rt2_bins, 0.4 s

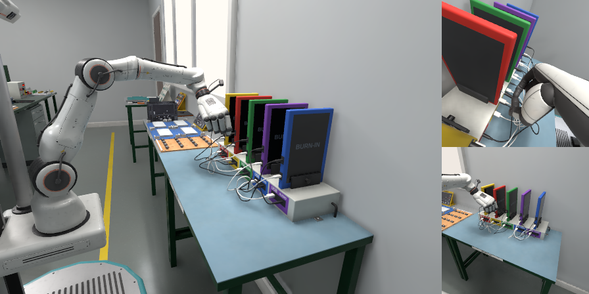R 707 0 164, 30 -2 -95, -9 -100 -1, 0, tips 24 56 155, 26 75 157, 9 64 89, -14 61 79, -31 59 72. Base. Camera 174 -911 452, 47 83 -30, 88 -48 2

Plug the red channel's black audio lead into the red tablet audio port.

0 128 129 130 128 128 128 255 128 130 127 128 126 127 128 128 128 128 128 128 128 128 128 128 128 128
